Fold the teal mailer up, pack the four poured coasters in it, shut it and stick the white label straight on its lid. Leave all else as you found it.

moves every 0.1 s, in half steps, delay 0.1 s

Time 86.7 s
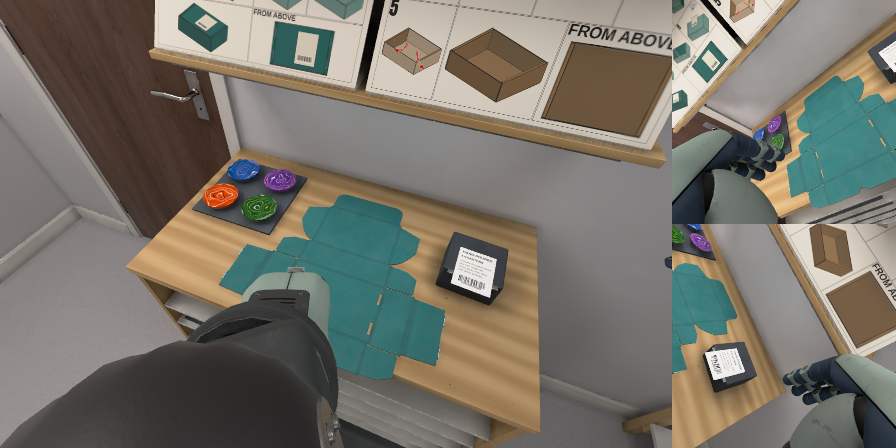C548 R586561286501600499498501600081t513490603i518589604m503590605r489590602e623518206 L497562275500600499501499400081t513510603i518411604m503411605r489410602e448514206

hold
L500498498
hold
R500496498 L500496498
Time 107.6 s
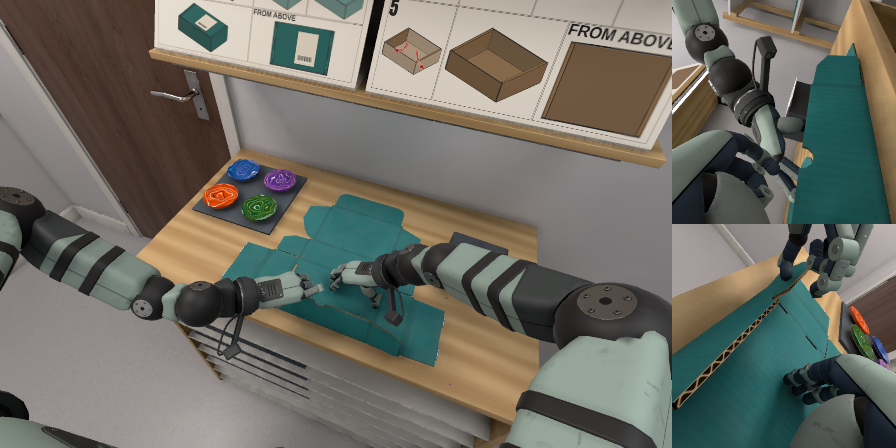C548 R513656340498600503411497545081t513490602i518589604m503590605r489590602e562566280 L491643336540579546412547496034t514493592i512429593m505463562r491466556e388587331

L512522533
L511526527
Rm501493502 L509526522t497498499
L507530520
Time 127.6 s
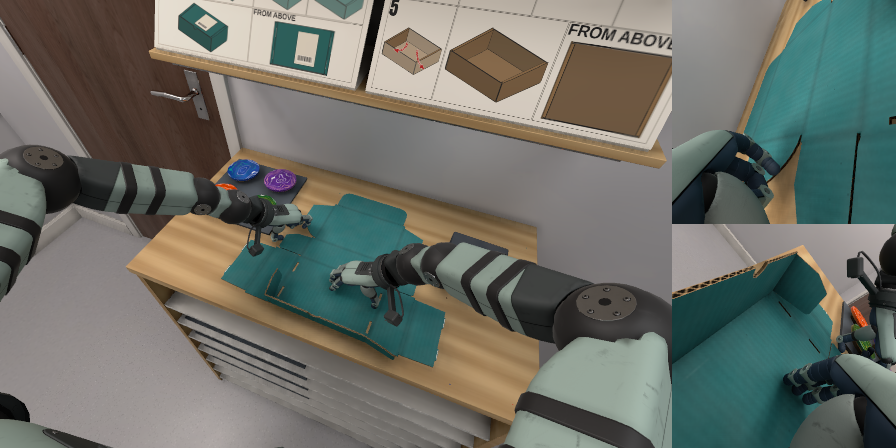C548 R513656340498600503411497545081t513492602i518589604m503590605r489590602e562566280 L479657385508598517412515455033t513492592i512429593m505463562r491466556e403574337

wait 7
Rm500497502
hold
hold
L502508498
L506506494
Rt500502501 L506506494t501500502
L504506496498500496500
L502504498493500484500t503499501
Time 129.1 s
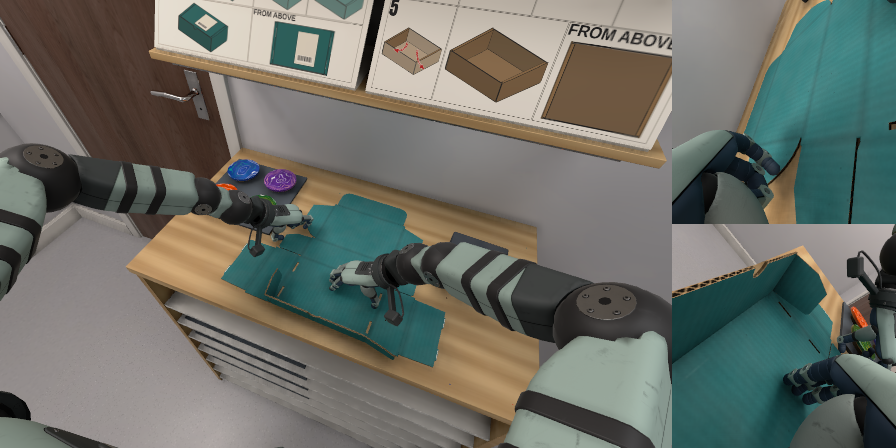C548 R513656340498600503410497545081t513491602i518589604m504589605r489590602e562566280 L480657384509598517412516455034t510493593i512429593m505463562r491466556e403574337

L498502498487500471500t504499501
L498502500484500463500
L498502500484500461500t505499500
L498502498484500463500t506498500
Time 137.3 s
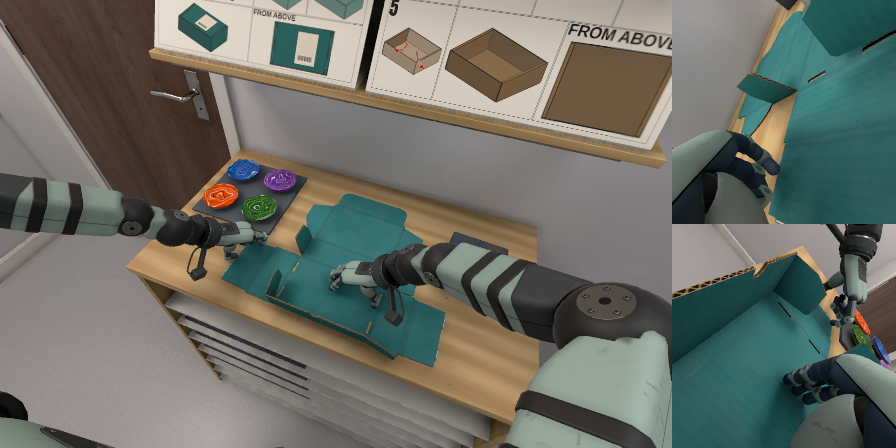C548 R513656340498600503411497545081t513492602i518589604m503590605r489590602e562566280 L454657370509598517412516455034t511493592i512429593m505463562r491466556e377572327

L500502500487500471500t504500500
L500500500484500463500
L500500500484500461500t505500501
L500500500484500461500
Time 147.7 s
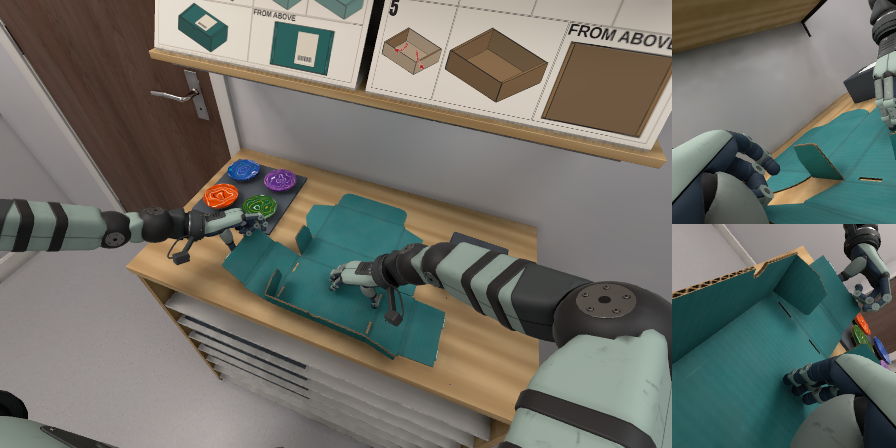C548 R513656340498600503410497544081t513492602i518589604m503590605r489590602e562566280 L462640367561579494431549447033t512492592i512429593m505463562r491466556e369578322

L543452484e500484502
L549454482e506488506
Rt501502500 L553460479e515490511
Rm500499501 L559468477e521494515
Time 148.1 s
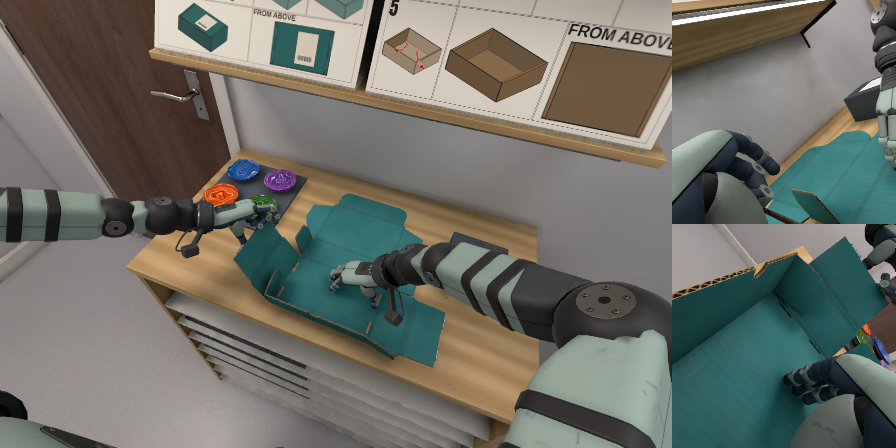C548 R513656340498600503410497544081t513492602i518589604m503590605r489590602e562566280 L471631362561579494431549447034t510493592i512429593m505463563r491466556e370575323

L563478477t503499500e529494521
L565486475t505498499e537496524
Rm500499502 L563498475t506497499e539502524
L555508477t505498499e535508520
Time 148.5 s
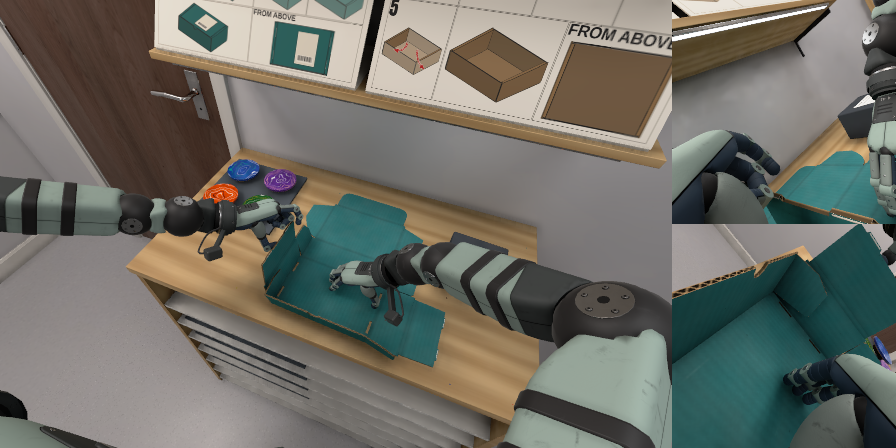C548 R513656340498600503410497544081t513492602i518589604m503590605r489590602e562566280 L484628357561579494431549447033t513492592i512429593m505463562r491466556e377574328

L514504495
L469498514
L443496525
L439500527t499500500
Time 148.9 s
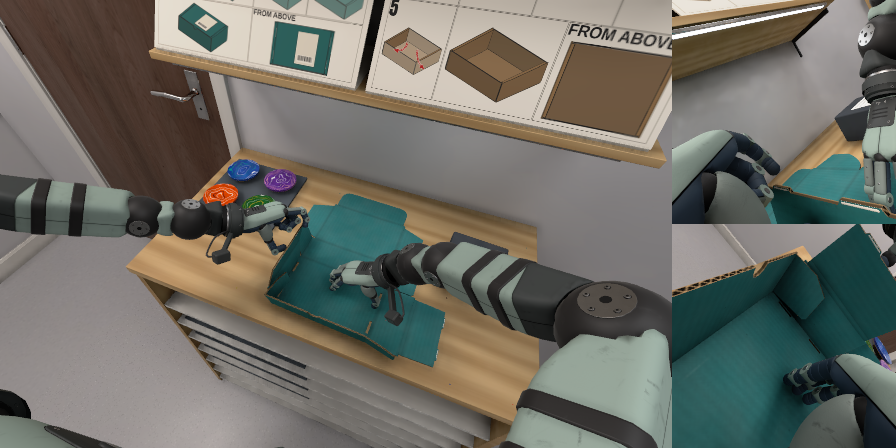C548 R513656340498600503410497544081t513492602i518589604m504590605r489590602e562566280 L481627358561579494431549447032t515491591i512429593m505463562r491466556e375573326

L443510527
L447520525
L449526523t499500500
L449524523t499501500
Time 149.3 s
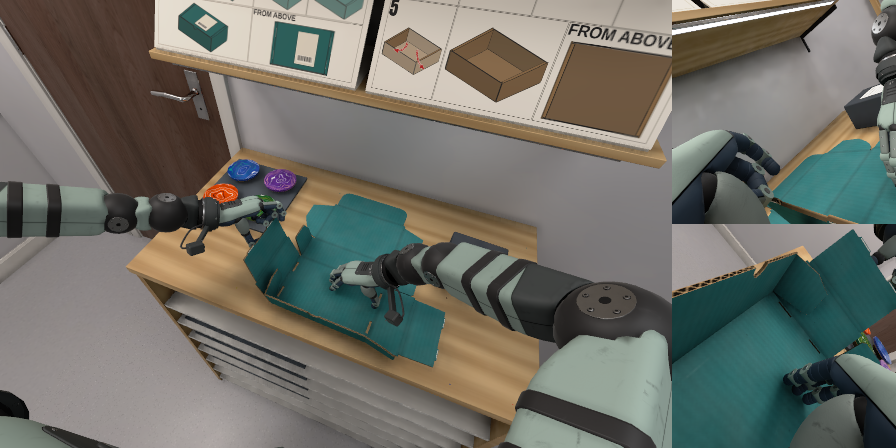C548 R513656340498600503410497544081t513492602i518589604m503590605r489590602e562566280 L469631364561579494431549447032t514491591i512429593m505463562r491466556e370574322

L453504520506504504500
Rm499498502 L463484514514508509500
R500522492 L482476505519512513500
R498518492 L498478498521514515500
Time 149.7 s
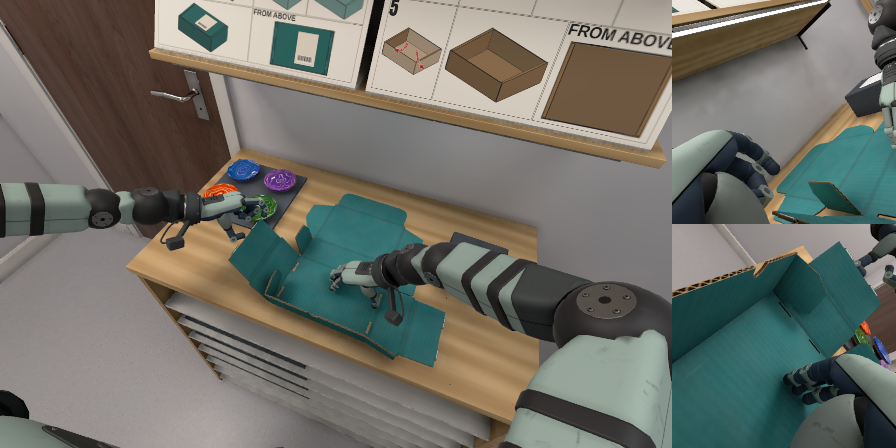C548 R513656340498600502410497544081t513492602i518589604m503590605r489590602e562566280 L461629367556583498426550455033t513492592i512429593m505463562r491466556e366572320

R486518497 L508480494523516515500
R474518499m500499502 L508482492525514517500
R464520500t500499501e477514521 L508482492523514517500e498486498
R460520498t499497501m500508501 L506482494521514515500e500490500
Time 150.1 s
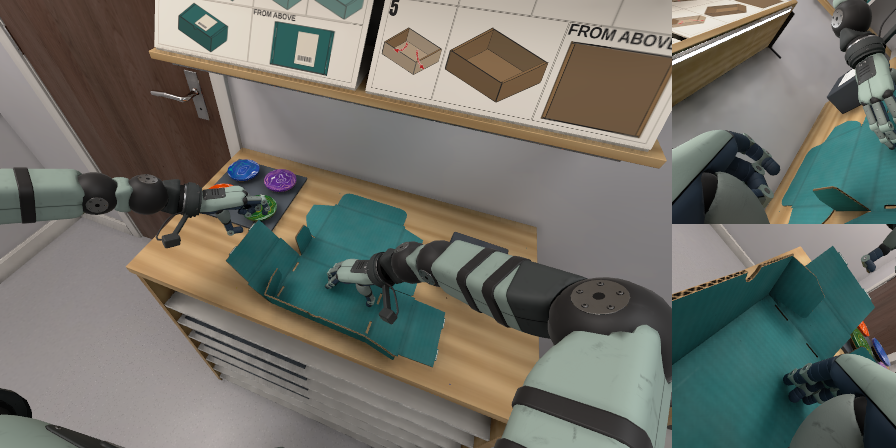C548 R509656341498600503411497545079t514493602i518589604m502579606r489590602e560566282 L463625365547588508416547472033t513492592i512429593m505463562r491466556e366568319

R462520500t499496501m501512500 L502490496512508509500e500492500
R464520498m501515500 Le502496502
R476510495m502518499 L498500500500500500500
R488494493m502520499
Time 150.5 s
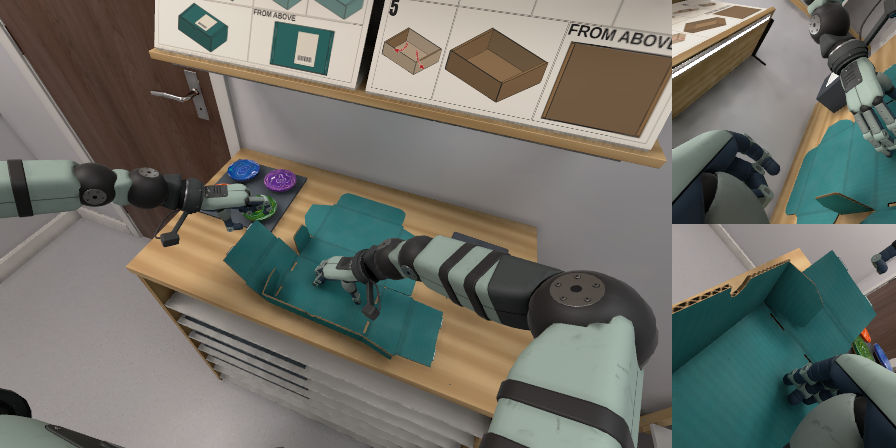C548 R503656342498600502411497545081t513489603i518589604m502584606r489590602e557566284 L463624365543589511413545478033t513492592i512429593m505463562r491466556e366567319

R498460490496498498500m502517498
R505424486500500502500m501503499
R520420465507500512500m500494500
R531436444511498521500m499491500
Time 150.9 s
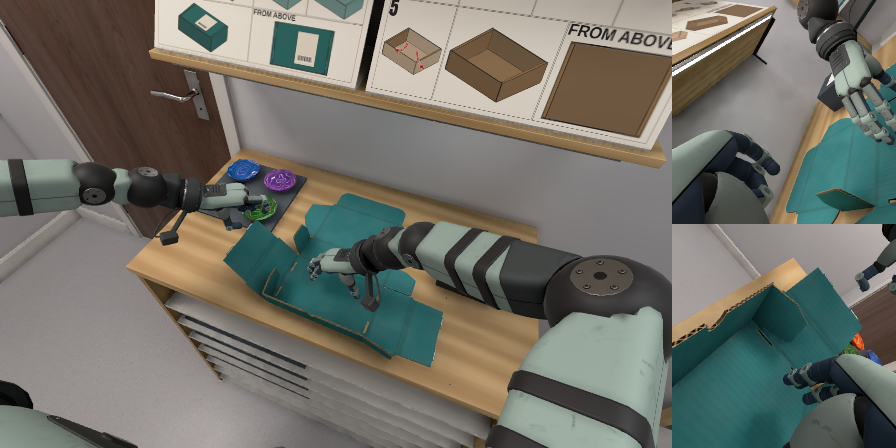C548 R504644339495600503411495545081t513489603i518589604m504596605r489590602e562558279 L462624365544589511414545477033t513492592i512429593m505463562r491466556e365567319

R539450436513498529500e580508414
R541460436514498531500 L504500498
R539464436514498531500
R535466438513498527500
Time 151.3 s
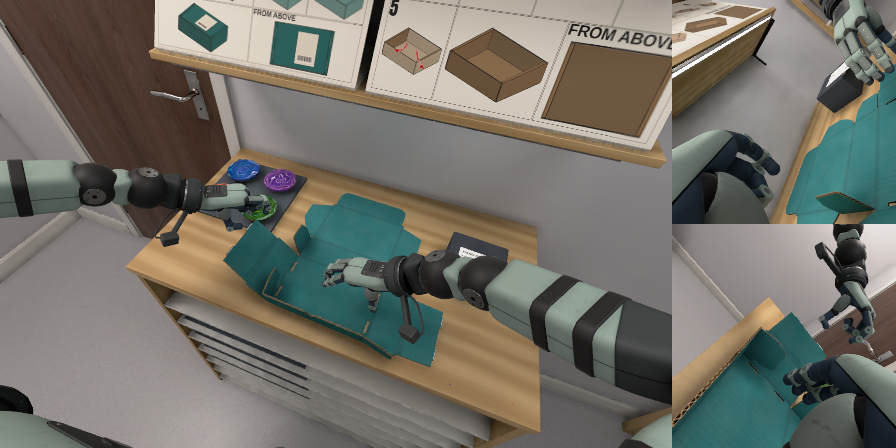C548 R512634326474596513414471542081t513489603i518589604m503590605r489590602e578560259 L463624365543589511414545477033t513492592i512429593m505463562r491466556e365567319

R522478461509500518500
R507492484
hold
hold
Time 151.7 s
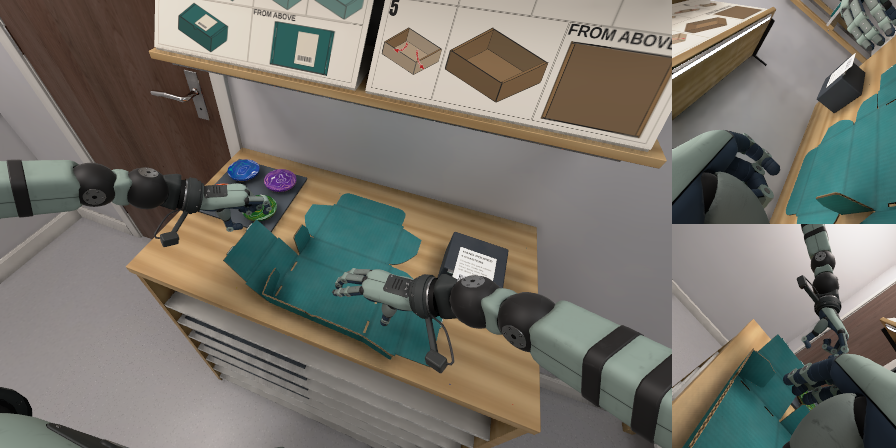C548 R514631321466593517417462540081t513489603i518589604m503590605r489590602e582562251 L463624365543589511414545477033t513492592i512429593m505463562r491466556e365567319

hold
hold
L500498494
R500500496 L500496494
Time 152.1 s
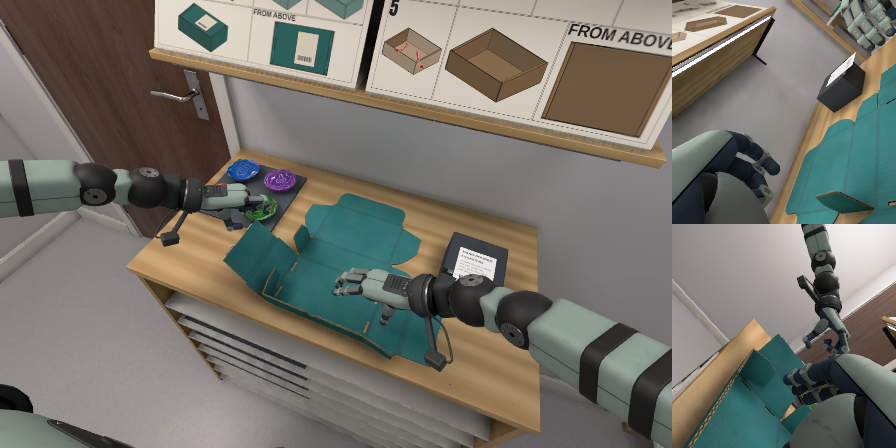C548 R514631321466593516417463540081t513489603i518589604m503590605r489590602e582562251 L463624365544589511414545477033t513492592i512429593m505463562r491466556e365567319

L498496494
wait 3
Lt499500501i500499501
Lt500503506i501495507m500499510r500501504
Lt501509511i502488511m499491527r500499521
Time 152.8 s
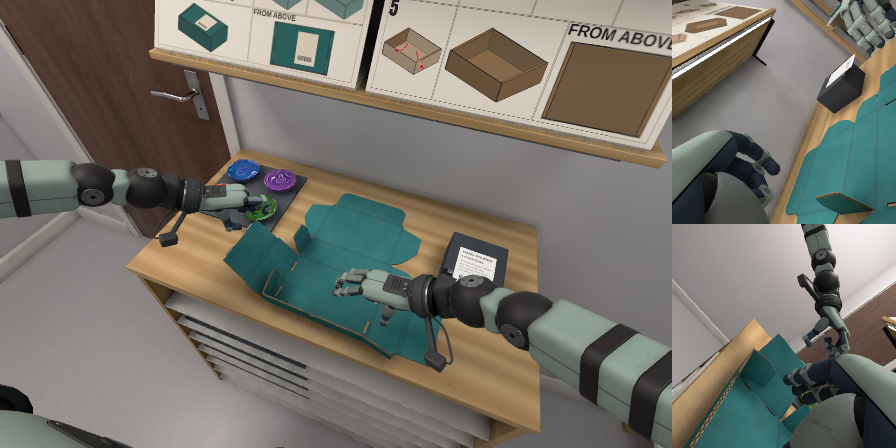C548 R514632321466593516417463540081t513489603i518589604m503590605r489590602e582562251 L463624364543589511414545477034t513492592i512429593m505463562r491466556e365567319

Lt501515511i503485510m498467540r498477542
Lt500514506i504489505m498450532r498454542
Li504496502m499461517r498446526
Lt499505499i503498500m500473503r500466507
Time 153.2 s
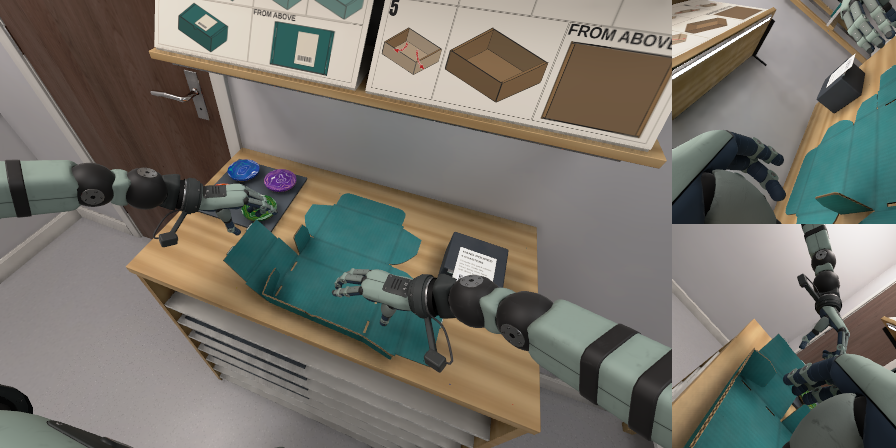C548 R514632321466593516417463540081t513489603i518589604m503590605r489590602e582562251 L463624364543589511414545477075t514507604i516412604m503428605r489439601e365567319

Li501499500r500484499
Lr500493498
hold
Rm500499500
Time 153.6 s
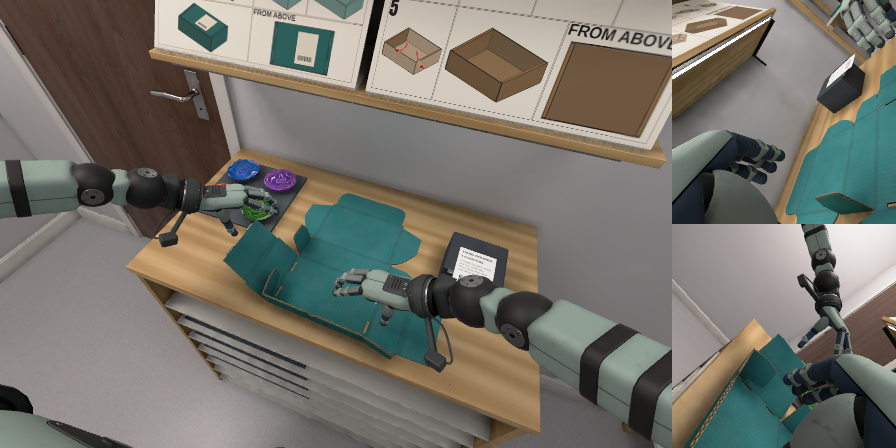C548 R514632321466593516417463540081t513489603i518589604m503590605r489590602e582562251 L463624364543589511414545477081t513511603i518411604m503411605r489412602e365567319

Ri499500500m500487500r500493501
Ri497500500m500460488r500468497
Ri496500500m501453471r501447476
Ri496500500m502462460r502453458
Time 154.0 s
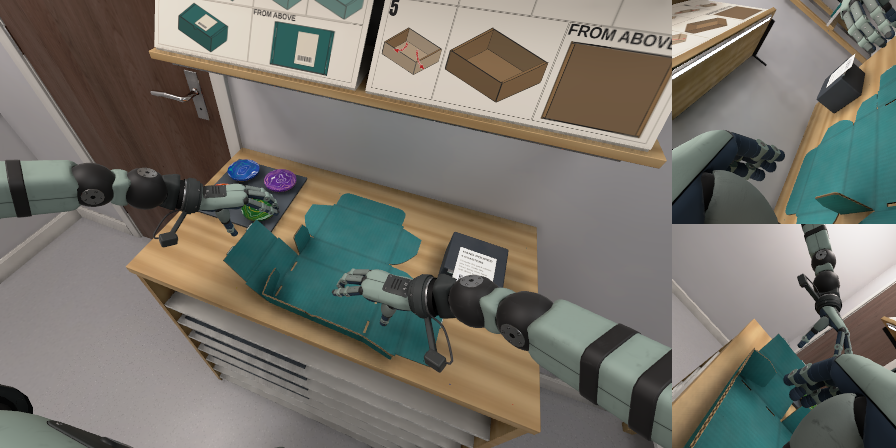C548 R514632321466593516417463540075t513489603i516589604m503564601r489571602e582562251 L463624364543589511414545477081t513511603i518411604m503411605r489410602e365567319

Rm502483468r502474460
hold
hold
Rr500500495
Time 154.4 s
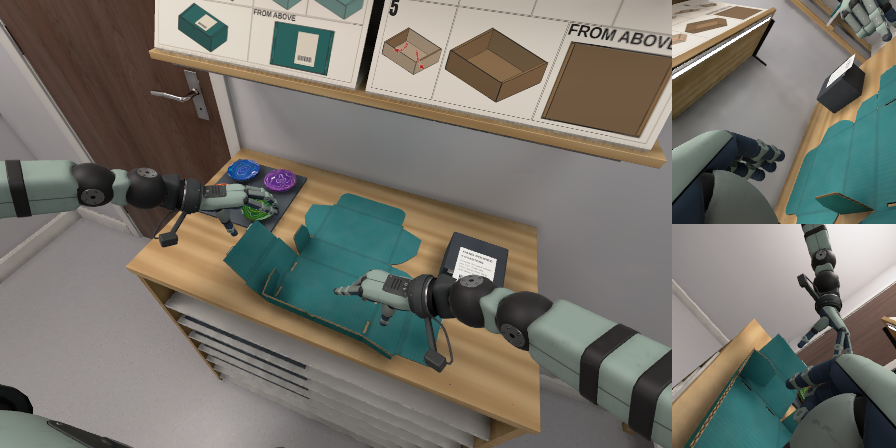C548 R514632321466593516417463540061t513489603i513588604m505537563r492533560e582562251 L463624364543589511414545477081t513511603i518411604m503411605r489410602e365567319

Rr500501496
hold
hold
hold
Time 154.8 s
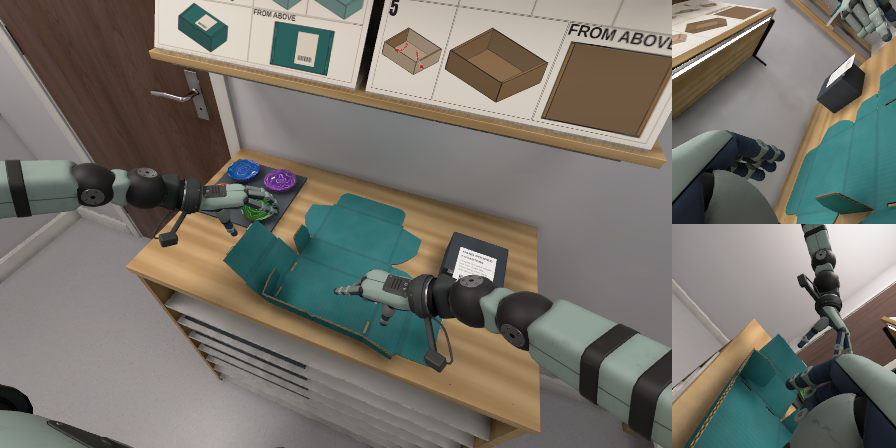C548 R514632321466593516417463540061t513489603i513588604m505537563r492534556e582562251 L463624364543589511414545477081t513511603i518411604m503411605r489410602e365567319

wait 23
L504500498500502502500
L524500497500512510500
L544500498499524518500
L556500497499530524500
L558502497499530524500
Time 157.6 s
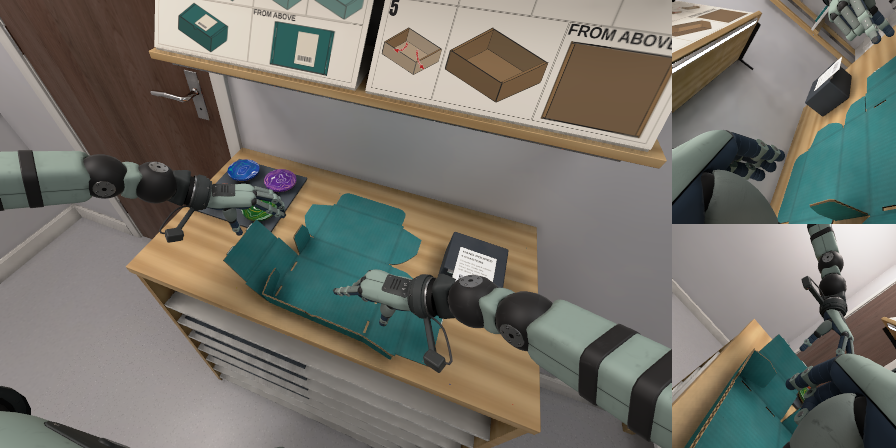C548 R514632321466593516417463540061t513489603i513588604m505537563r492534556e582562251 L468624364536593506408537488081t513511603i518411604m503411605r489410602e375562326

L558504495499528524500
R500498496 L558508495499528524500
L562516499501530524500
L568524503503532522500
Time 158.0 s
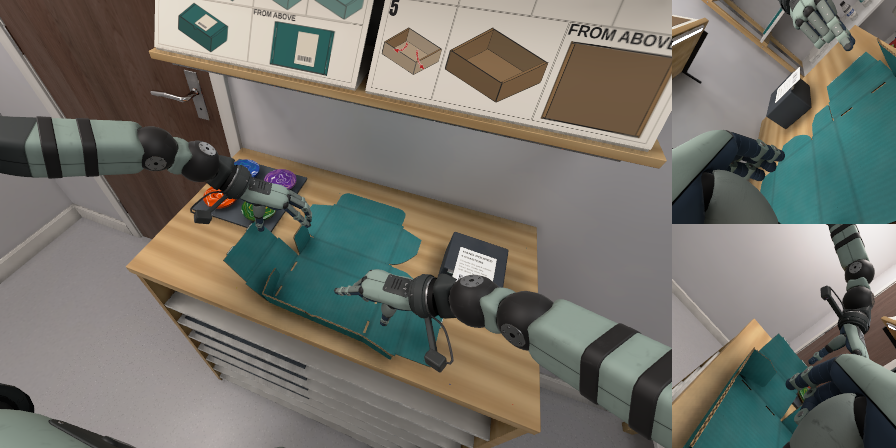C548 R514632321466593516417463540061t513489603i513588604m505537563r492534556e582562251 L481626364519598500402519509081t513511603i518411604m503411605r489410602e396557334

L574532506503532522500
L576542506505530520500
L564560505505524516500
L546574502503518512500
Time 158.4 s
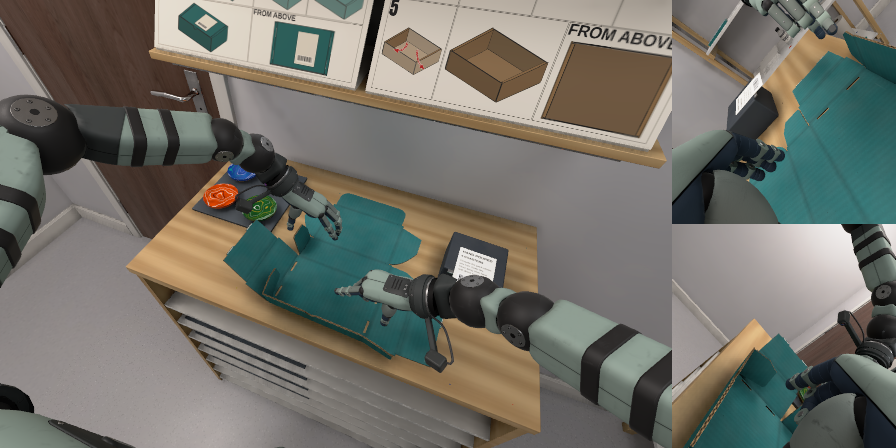C548 R514632321466593516417463540061t513489603i513588604m505537563r492534556e582562251 L496635365504600499405504531081t513511603i518411604m503411605r489410602e423560336

L520582501502510506500
L500580500
L478558505
L466528510
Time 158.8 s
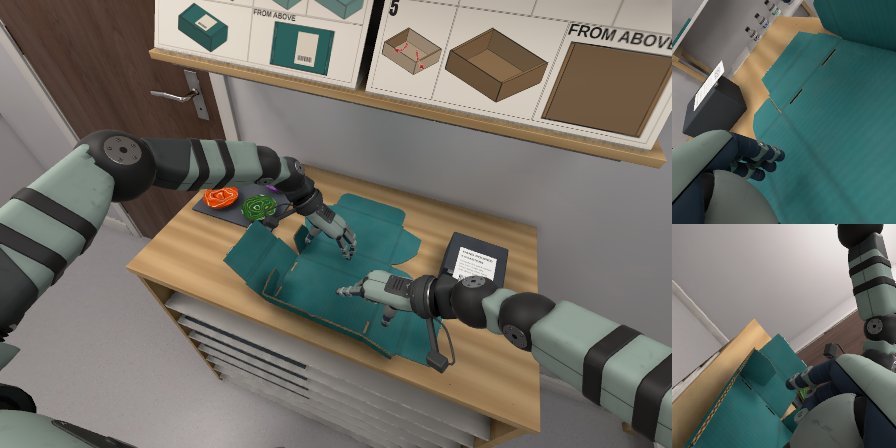C548 R514632321466593516417462540061t513489603i513588604m505537563r492534556e582562251 L500652366499600500407499537081t513511603i518411604m503411605r489410602e431571335

L461508514
L462502510
L462498510
L466496508
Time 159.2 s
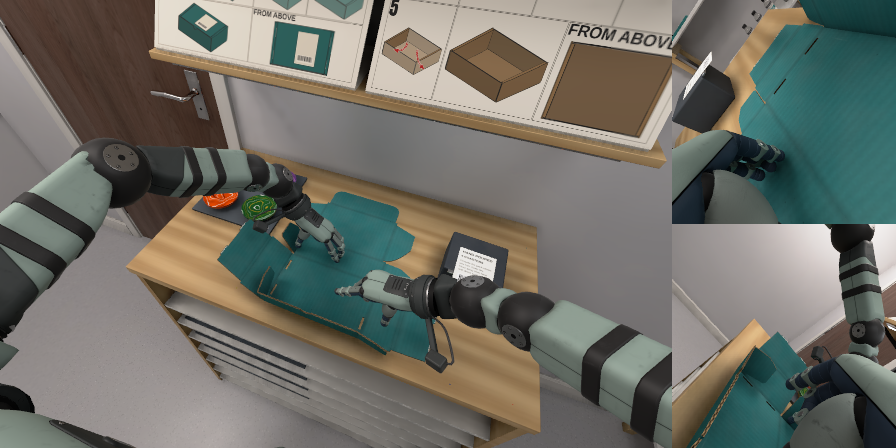C548 R514632321466593516417462540061t513489603i513588604m505537563r492534556e582562251 L493654369500600501407500537081t513510603i518411604m503411605r489410602e426570336

L482492497
L499486484500498500500
L505488484
L502494490500498500500
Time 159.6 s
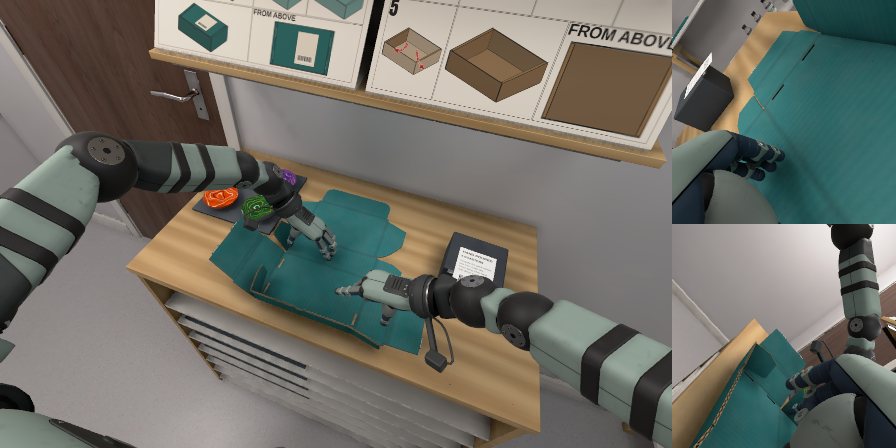C548 R514632321466593516417463540061t513489603i513588604m505537563r492534556e582562251 L490652368500600500407500536081t513511603i518411604m503411605r489410602e423568337

hold
hold
hold
hold
L498500498
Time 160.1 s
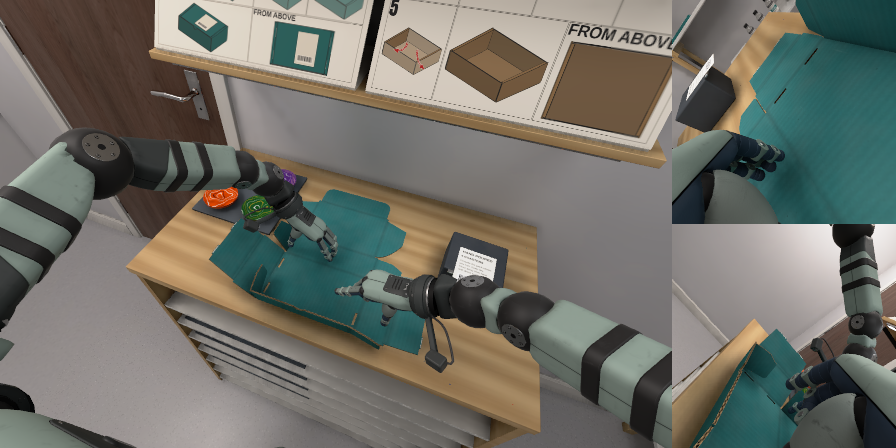C548 R514632321466593516417463540061t513489603i513588604m505537563r492534556e582562251 L490652368500600500407500535081t513511603i518411604m503411605r489410602e423568337

L496500500
hold
hold
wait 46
R501506472504498510500t500501500i500499500 L490498468500488500500e466498504
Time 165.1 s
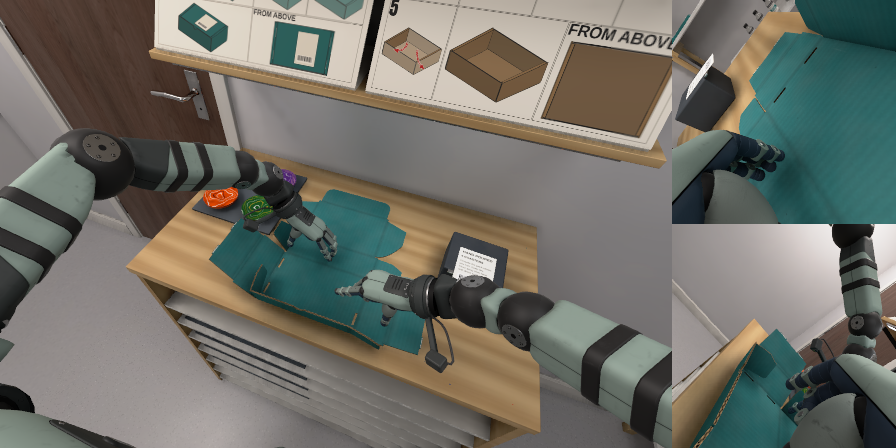C548 R514632321466593516417463540061t513489603i513588604m505537563r492534556e582562251 L490652368500600500407500536081t513511603i518411604m503411605r489410602e423568337

R501516448511494521500t500504501i500495501 L483498439500478500500e440486503
R497530438513494527500t500507501i500492498 L480496427502474500500e434484501
R493542442511494525500t500509498i500492493 L483500433500476500500e452490498
R488560469507496516500t500511493i500492490 L488510457500484498500e476502499
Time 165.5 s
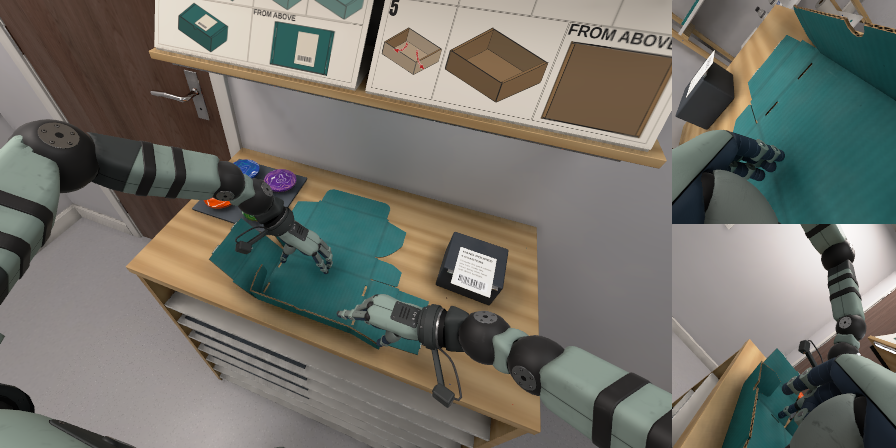C548 R513637310450584522423445533049t513496604i513577604m505537563r492534556e585571242 L487652354499600501402499519081t513511603i518411604m503411605r489410602e410565337

R486572495502498506500t500511488i500495491 L493524480e492518500
R486550505t500506493i500497494 L498528494
Rt500503494i500498495 L498526496
R498500500t500502499i500498499 L494524494
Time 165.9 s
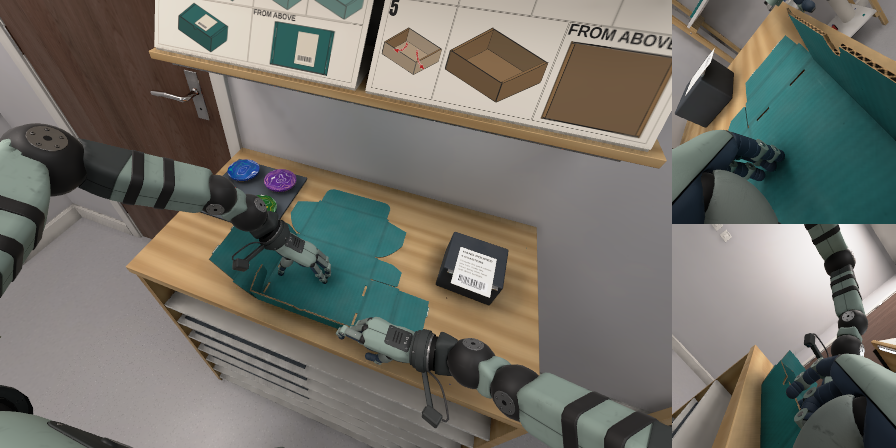C548 R511647309447582522424443532036t513506595i513571594m505537563r492534556e584577247 L487655352503600501401503516081t513511603i518411604m504411604r489410602e408567337

Rt500508499i500493500m500500498r500500498
Rt500501500i500499500m500500499r500499500 L494522496498500508500m500499502
Rt499504500i500496498m500500499r500500499 Lt501499501
Rt500506499i501494497m500500497r500500498
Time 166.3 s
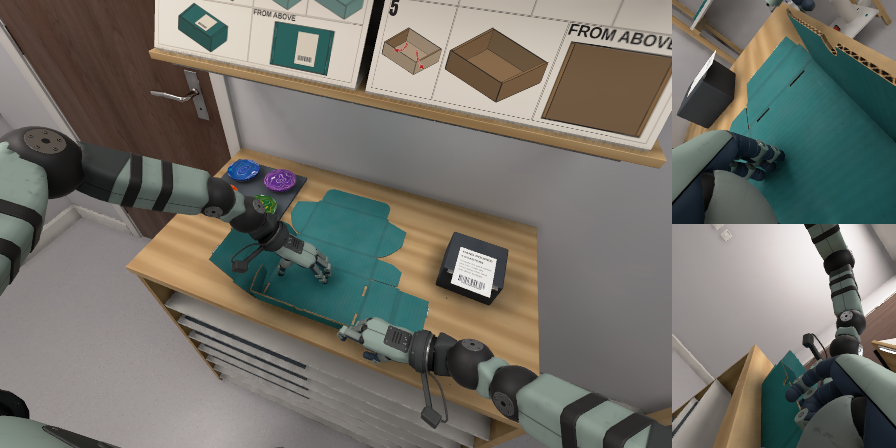C548 R511647309448582522424443532030t513510594i513568593m505537562r492534555e584577247 L487655352503600501401503516081t512511603i518411604m504411604r489410602e408567337

Rt500509499i501491497 Lm500498503
R500498502t500497498i499504499m500500501r500500501 Lt501499500
R500498504t500493499i499508501 Lm499497502
Lt501499500
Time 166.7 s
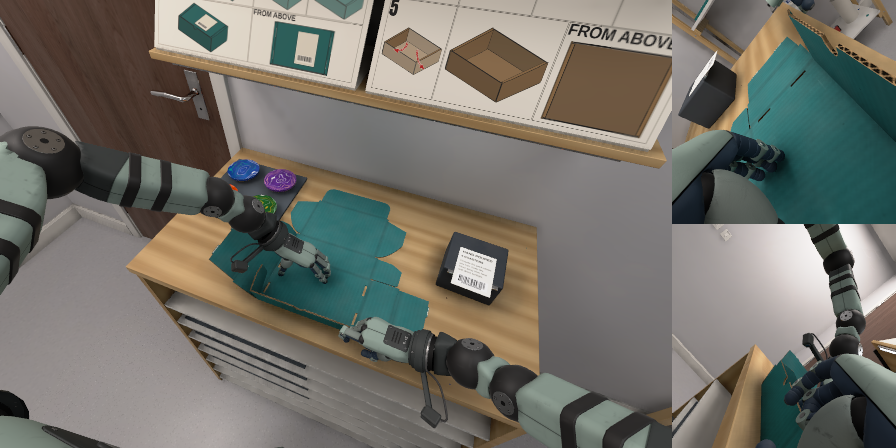C548 R511647310448582522424443532027t513512592i513567591m505537561r492534554e584577247 L487655352504600502401504516081t512510603i518411604m504411605r489410602e408568337

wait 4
Lm499497501
Lt502498500
hold
Lt502497500
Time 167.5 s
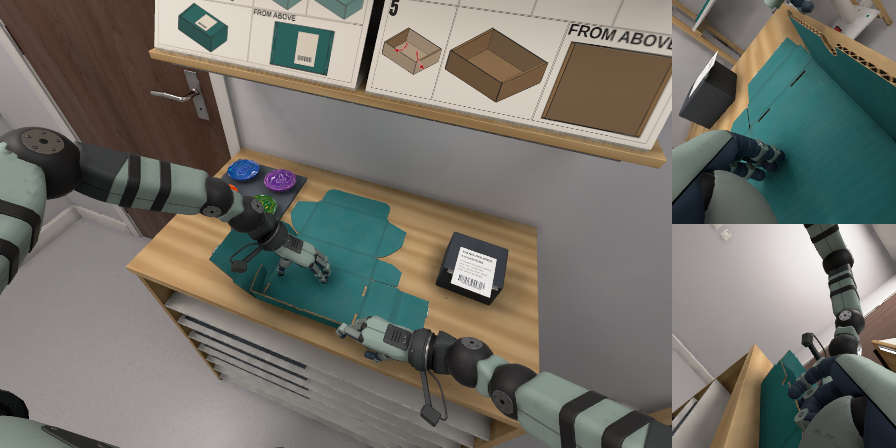C548 R511647310448582522424443532033t513508592i513570592m505537562r492534555e583577247 L486655352504600501401504516081t513510603i518411604m504410605r489410602e408568337

hold
Lt502496501
Lt502496501
hold
Lm498497501
hold
Lm498498501
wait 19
Lm498499501
hold
hold
hold
hold
hold
hold
hold
hold
hold
hold
hold
hold
hold
hold
hold
hold
Lm499498501
hold
hold
hold
hold
hold
R502500502 Lt501497501
R509496514
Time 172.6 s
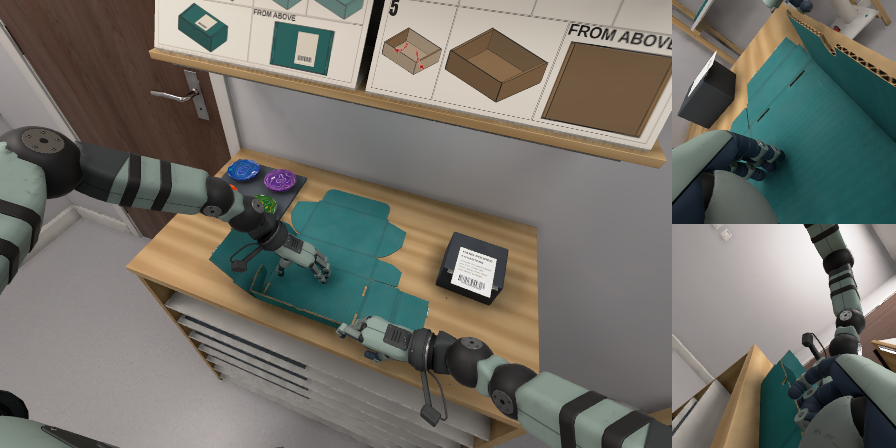C548 R511647310448582522424443532033t513508592i513570592m505537562r492534555e584577247 L486655352503600501401503516081t513509603i518411604m503410605r489410602e408567337

R515492525500502502500
R518492531
R516492531 Lt501497500
R516492541500500496500
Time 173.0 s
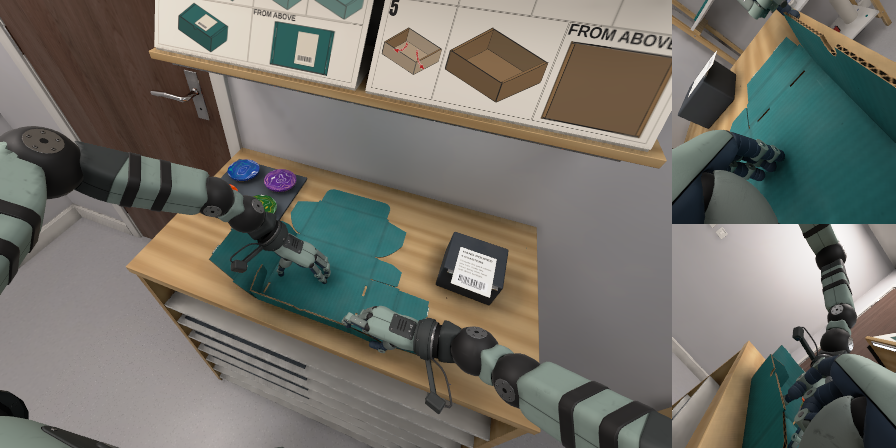C548 R514645316447582523425442533033t513508592i513570592m505537562r492534555e583577250 L486655352504600501401503516081t513509603i518411604m503410605r489410602e408567337

R513496551498500492500
R503502558495500486500t499500500
R491506557493500482500
R478508549493500482500
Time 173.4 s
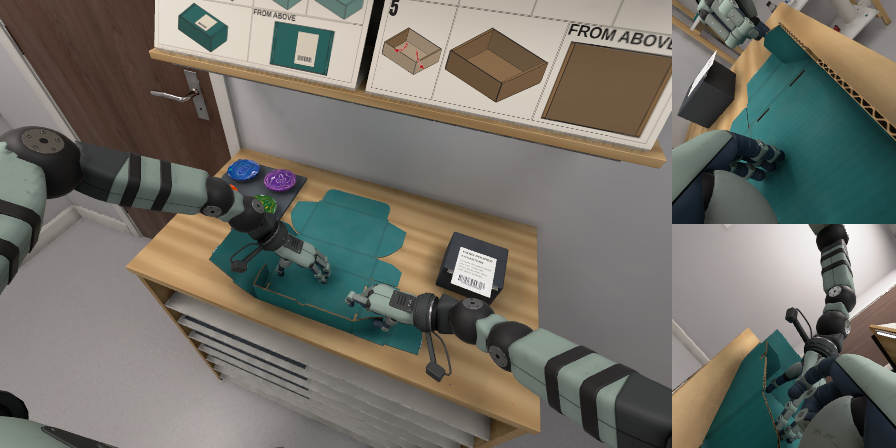C548 R515645327455587520420451534034t514508592i513570592m505537562r492534555e579574259 L486655352503600501401503516081t513508602i518411604m503410605r489410602e408567337

R468508542493500486500
R461506528496500492500
R457502518e483506525
R456502504t499500499
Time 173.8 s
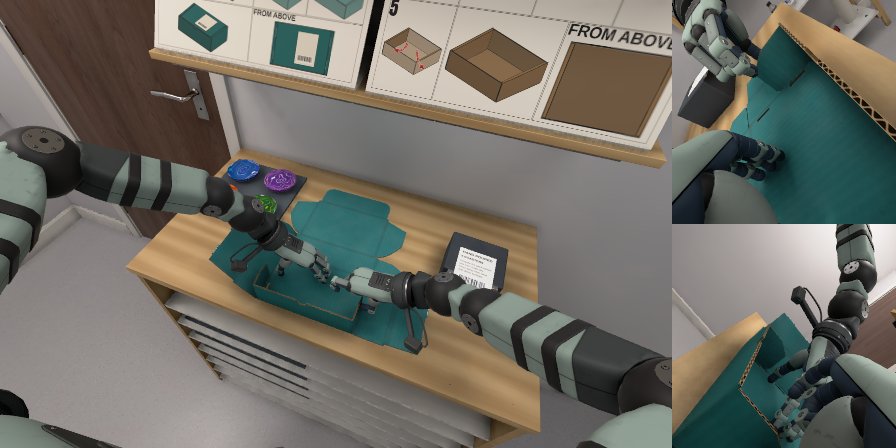C548 R507647333461590517417457536034t513508592i513570592m505537562r492534555e574574267 L486655352503600501401503516081t513508602i518411604m503410605r489410602e408567337

R456502494
R457504488
R461506482
R467508478t501500500
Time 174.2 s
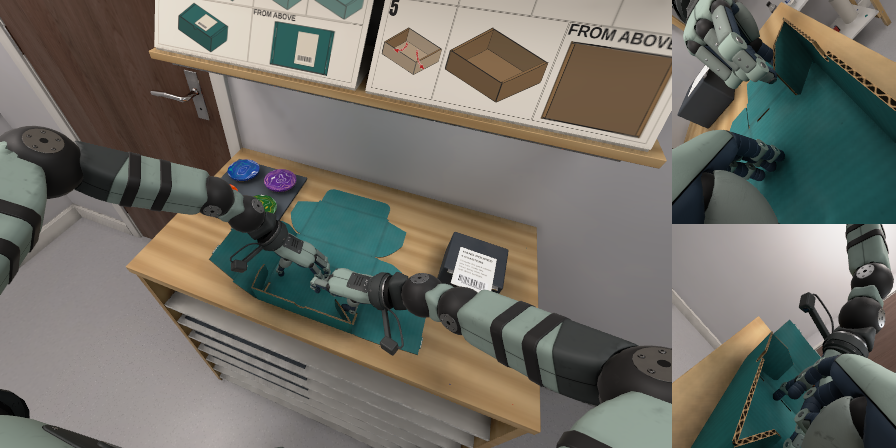C548 R498647331461590517417457536034t512508591i513570592m505537562r492534555e572575270 L486655352503600501401503516081t513508602i518411604m503410605r489410602e408567337

R477508477
R504500496t501500501 Lm498499502
R531492519t502500501
R551488522
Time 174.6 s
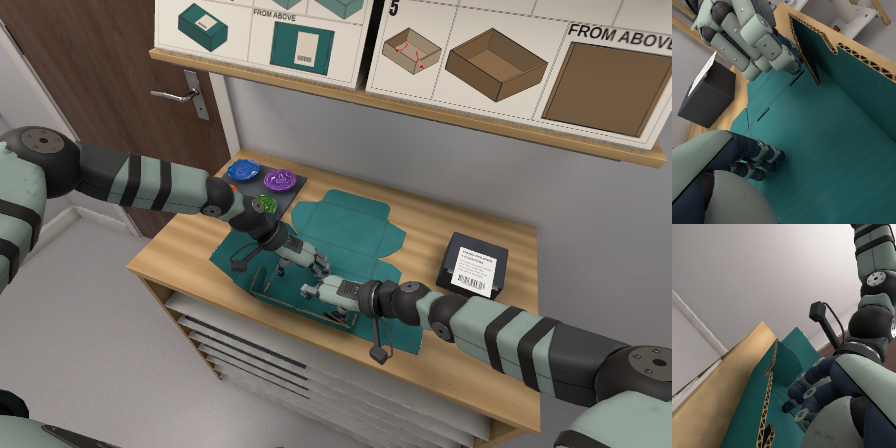C548 R498647330461590517417457536034t512508592i513570592m505537562r492534555e572574269 L486655352504600501401503516081t513508603i518411604m503410605r489410602e408567337

R559488511t501501500 Lt500498500
R562488493
R555484479t499500500e526486463 Lm499499501
R529460473e526478457
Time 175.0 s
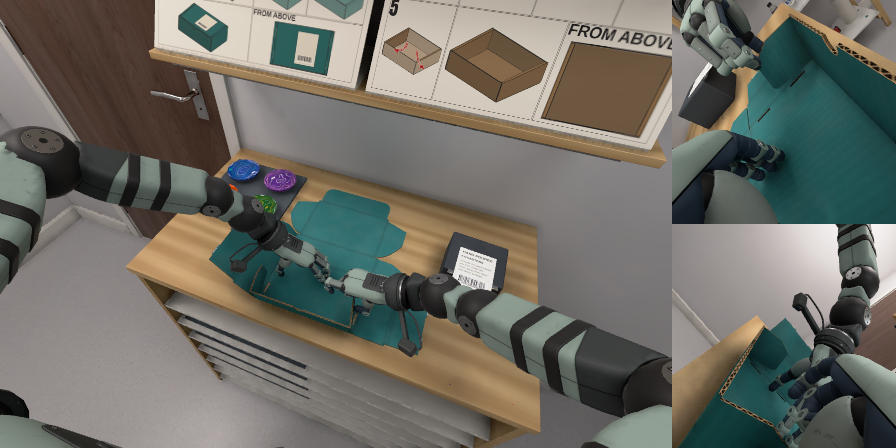C548 R510644330461590517417457536033t513508592i513570592m505537562r492534555e576571263 L486655352504600501401504516081t513508602i518411604m503410606r489410602e408567337

R497442470e520466463
R460460458
R435498447
R440540457
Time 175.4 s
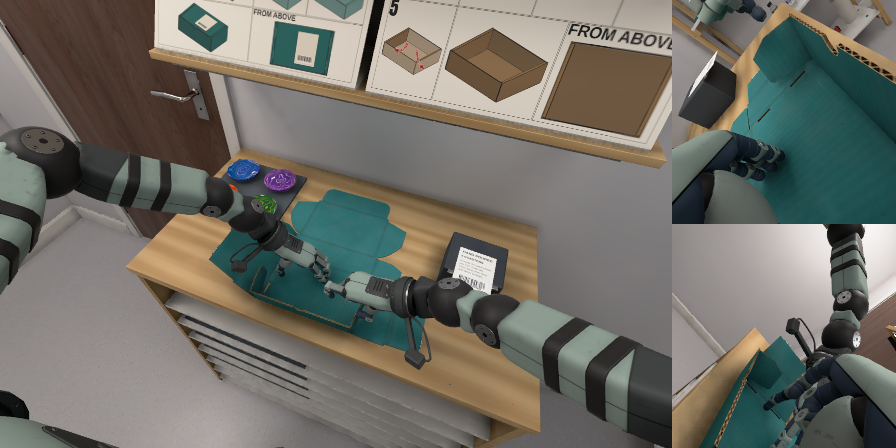C548 R503637321461590517417457536033t513508592i513570592m505537562r492534555e579567258 L486655352504600501401503516081t513508602i518411604m503411606r489410602e408567337

R459564478500500500500
R484542507 Lm499498501
R503506526
R511490529 Lm499498500
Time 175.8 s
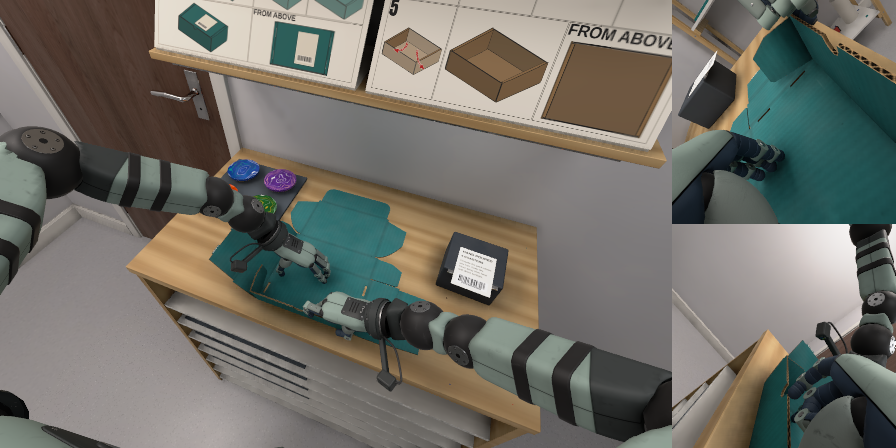C548 R498645320461591517417457536034t513508592i513570592m505537562r492534555e577572263 L486655352504600501401503516081t513507602i518411604m503410605r489410602e408567337

R513488523
R518472507500504500500
R528454497498508498500
R545464510496518494500
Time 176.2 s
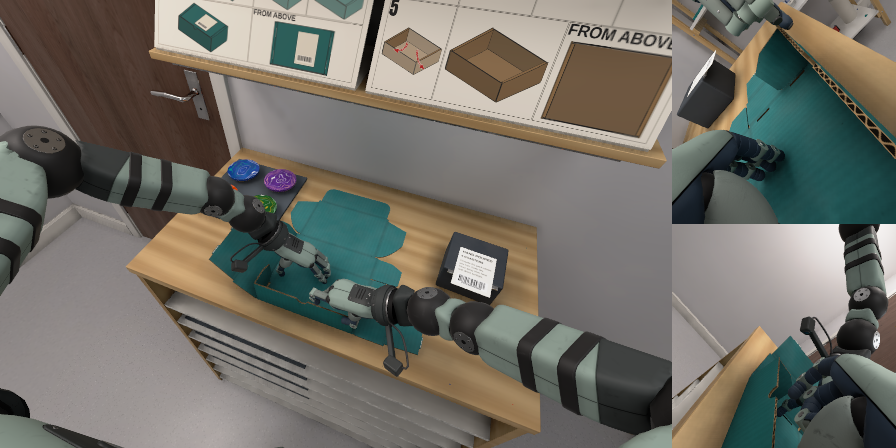C548 R502639323462591518418458539034t513508592i513570592m505537562r492534555e578568260 L486655352503600501401503516081t513508602i518411604m503410605r489410602e408567337

R558486533494528492500e513490475
R562502547494534492500e507502486
R562504549494534492500e502496496
R562504547496534490500 Lm499498502
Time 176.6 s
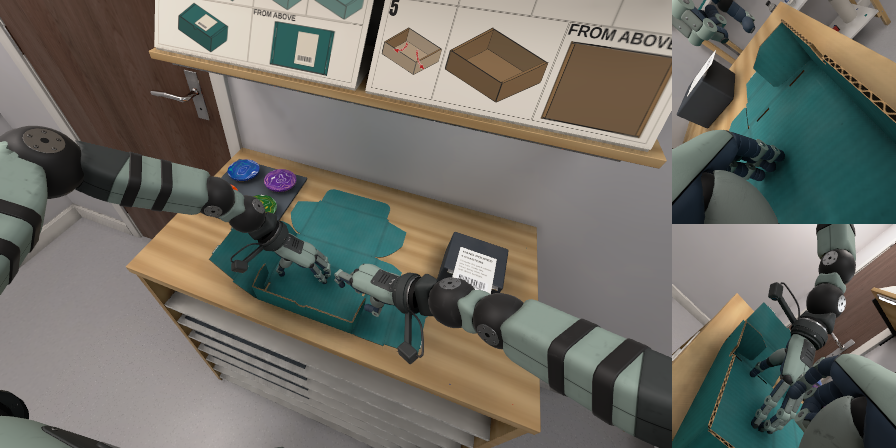C548 R515638331472594521427465558034t513508592i513570592m505537562r492534555e580566257 L487655352503600501401503516081t513508602i518411604m503410604r489410602e408567337

R558506545496534490500
R552512543496534490500
R546518542497534488500
R540522538501532486500
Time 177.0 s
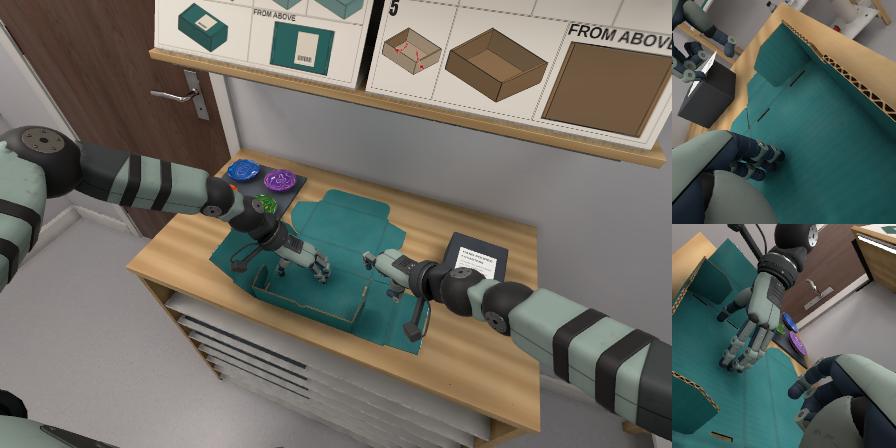C548 R526640341485596524441472576034t513508592i513570592m505537562r492534555e579565259 L486655352503600501401503516081t513508602i518411604m503410605r489410602e408567337

R536526536501532484500
R532530534501532484500
R532530534501532486500
R532530534501532486500
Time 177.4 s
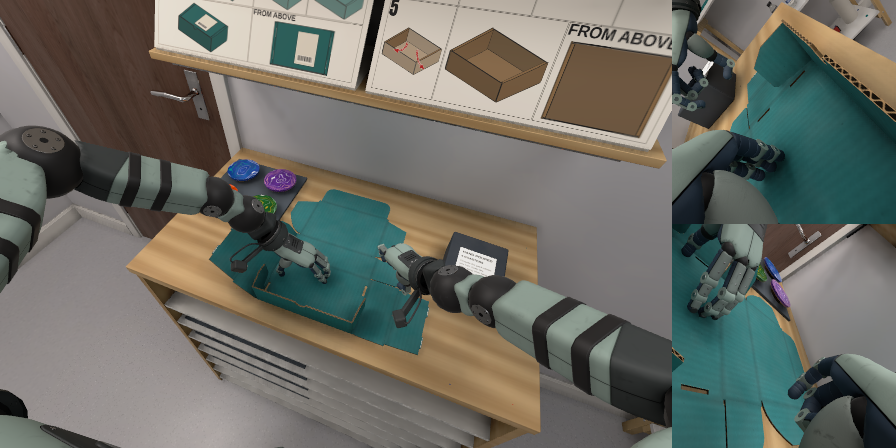C548 R534646348501597526458477588034t513508592i513570592m505537562r492534555e576566264 L486655352504600501401503516081t513507602i518411604m503410605r489410602e408567337

R532530536501532484500e478518533
R528534535501530484500
R526538531501528486500
R515540519502518492500
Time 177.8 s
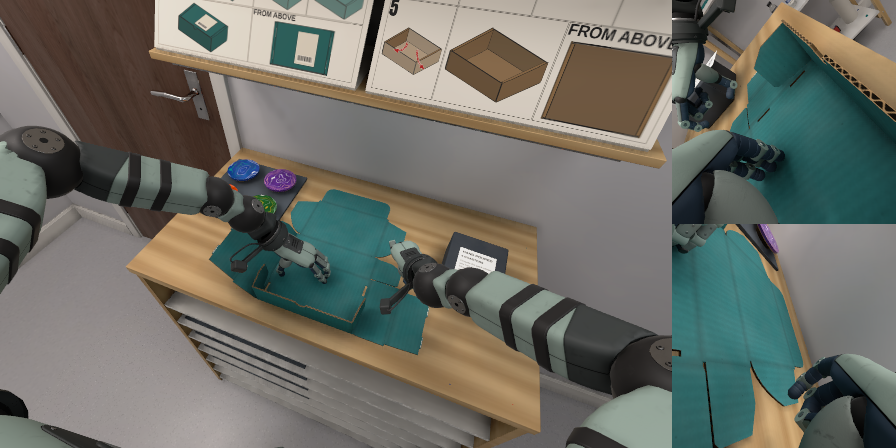C548 R541653356518595525476480595034t513508592i513570592m505537562r492534555e571571272 L486655352504600501401503516081t513507602i518411604m503410605r489410602e408567337

R506538508
R502524500
hold
hold
